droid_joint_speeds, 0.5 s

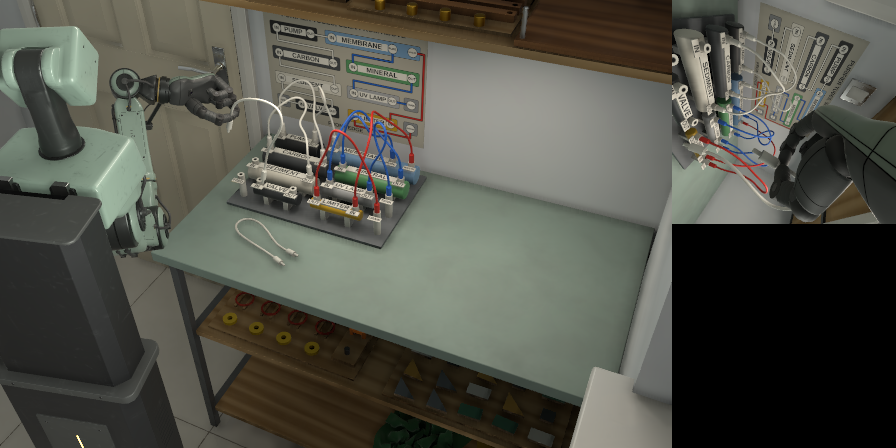R joints -22 41 98 -83 -103 -37, 634 -37 315, -32 -90 -31, 94 -33 0, 0, tips 25 46 130, 28 62 131, 8 54 76, -14 52 67. Torso joints 557. Base. Camera -783 -624 1249, 74 18 -65, 21 -98 -4

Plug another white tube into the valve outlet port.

[0.00, 0.00, 0.00, 0.00, 0.00, 0.00, 1.00, 0.000, 0.000, 0.000, 0.000, 0.000, 0.000, 0.000, 0.000, 0.000, 0.000, 0.000, 0.000, 0.000, 0.000, 0.000, 0.000]
